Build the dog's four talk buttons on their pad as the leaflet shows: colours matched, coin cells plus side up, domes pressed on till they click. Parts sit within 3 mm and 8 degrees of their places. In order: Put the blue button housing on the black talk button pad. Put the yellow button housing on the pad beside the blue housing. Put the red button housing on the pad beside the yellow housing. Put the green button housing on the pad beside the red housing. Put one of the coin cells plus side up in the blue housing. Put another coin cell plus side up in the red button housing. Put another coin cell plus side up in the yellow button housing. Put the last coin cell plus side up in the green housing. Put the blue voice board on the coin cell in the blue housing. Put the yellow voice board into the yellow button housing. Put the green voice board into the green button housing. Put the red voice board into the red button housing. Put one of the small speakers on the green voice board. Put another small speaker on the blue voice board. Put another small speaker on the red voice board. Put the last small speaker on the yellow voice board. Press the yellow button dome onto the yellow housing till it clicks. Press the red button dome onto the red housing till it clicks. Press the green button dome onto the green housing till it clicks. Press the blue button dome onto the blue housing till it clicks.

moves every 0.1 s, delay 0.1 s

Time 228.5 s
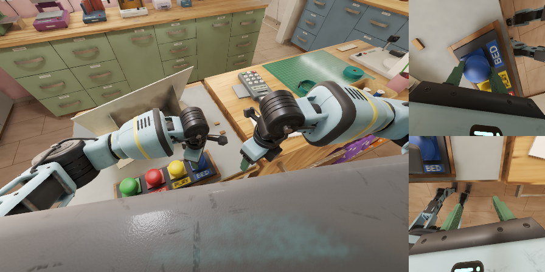C554 R540612305500600500582500557070e617561300 L495636317500600500472500404053e423584289 E491554

hold
hold
hold
hold
L500495500
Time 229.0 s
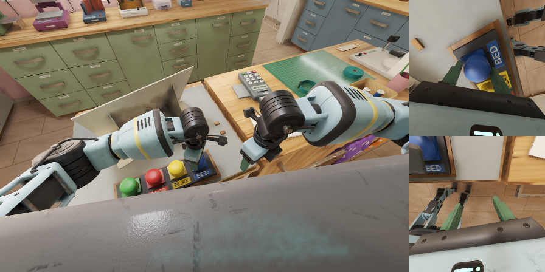C554 R540612305500600500582500557070e617561300 L495636318500600500472500404063e423584289 E491554

L499487499
L496476498500500500503
L491468496500500500510e491490503
L482464492e480483503
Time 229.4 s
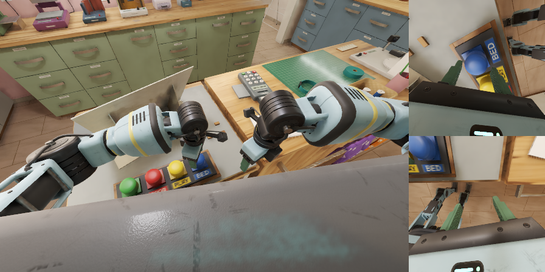C554 R540612305500600500582500557070e617561300 L493626317500600500471500404073e421580290 E491554

L472465488499500500508e469473503
L466468485e462466500
L463471484e461472494
L462473483e461473489
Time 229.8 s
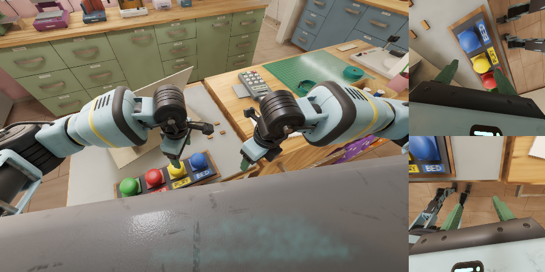C554 R540612305500600500582500557070e617561300 L479612311501600500472500404081e405568290 E491554

L461474483500500501500e461472486
L461474484e463476483
L463476484e466483480
L468479486
